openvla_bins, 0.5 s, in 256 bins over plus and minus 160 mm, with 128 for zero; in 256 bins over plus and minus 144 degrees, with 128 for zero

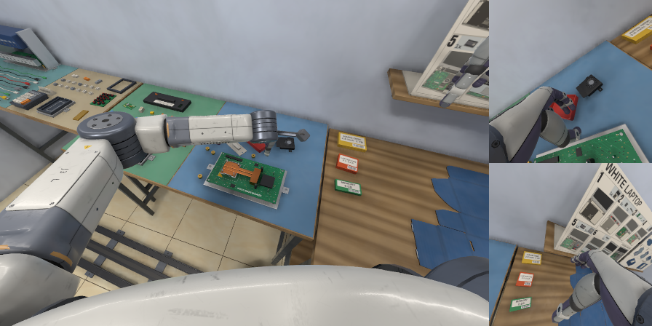R 416 -147 351, 0 59 81, 73 -55 40, 96, tips 15 -12 123, 21 106 124, 4 106 125, -13 107 122, -28 104 102. L 86 -55 647, 3 58 82, -21 80 -56, 34, tips 15 -23 124, 23 -72 125, 6 -71 125, -10 -41 65, -21 -39 59. Base. Head -5 54. Camera 564, 0 -59 -81

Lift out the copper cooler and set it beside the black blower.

128 128 128 128 128 128 255 128 128 128 128 128 128 128 128 128 128 128 128 128 128 128 82 164 98 128 131 131 96 128 130 128 128 127 128 128 127 128 128 128 129 128 128 129 128 128 128 128 128
